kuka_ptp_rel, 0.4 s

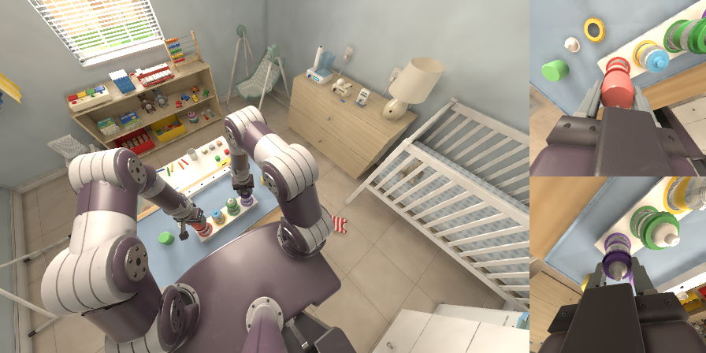R joints -7 34 45 90 0 11 -151, 395 -151 150, 0 0 -100, 38 93 0, 47. L joints -16 31 38 106 7 3 -23, 358 103 174, 4 -2 -100, -52 -85 -1, 54. Torso joints 860. Base. Camera 0 -37 941, 46 -26 -85, -50 -87 0

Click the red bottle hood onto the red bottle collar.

R: PTP_REL {A1 0.03, A2 0.55, A3 -0.01, A4 -0.44, A5 -0.06, A6 -0.08, A7 0.03}
R: GRIP(37.0)
L: PTP_REL {A1 0.24, A2 -0.28, A3 7.29, A4 -6.93, A5 5.14, A6 -0.01, A7 -5.37}
L: GRIP(50.4)
